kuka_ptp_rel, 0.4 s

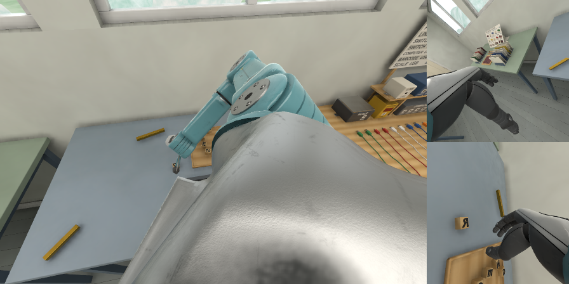R joints 42 71 -91 113 5 -73 83, 333 -454 83, -12 -43 -89, 96 -28 0, 36, tips 15 21 124, 24 72 125, 6 72 125. L joints 34 50 -7 132 52 -107 37, 407 309 380, 0 0 -100, -100 0 0, 96, tips 15 12 123, 21 -106 124, 4 -106 125. Torso joints 494. Base. Head -70 51. Camera 48 -72 686, 22 -60 -77, -94 -34 0

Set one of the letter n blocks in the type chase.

R: PTP_REL {A1 -1.17, A2 -1.48, A3 9.43, A4 -8.51, A5 19.46, A6 -9.49, A7 19.47}
R: GRIP(36.2)
